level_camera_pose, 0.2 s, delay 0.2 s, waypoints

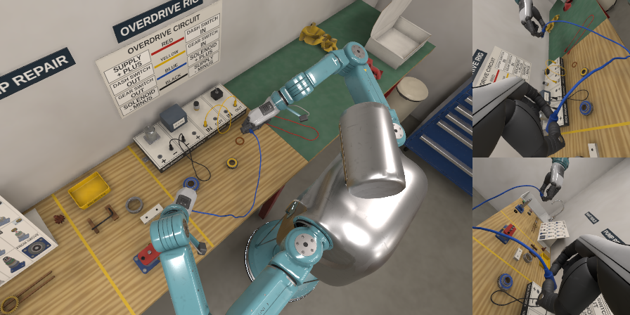R 103 812 543, -33 95 0, -81 -28 -51, 2, tips 18 34 106, 19 58 108, 7 45 63. L -97 798 261, -25 96 10, -29 2 -96, 2, tips 18 -34 107, 19 -58 108, 7 -45 63. Base. Camera 1141, 7 88 48, 100 -8 0
R526703386467595500419472449002t500500500i500500500m500500500 L476700315475596510471502404002t500500500i500500500m500500500 B500500500

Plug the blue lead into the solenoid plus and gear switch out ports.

R526703386469595500418473449001t500503499i501496498 L476700315475596510471502404000t500495498i501504498m500501501 B501485591
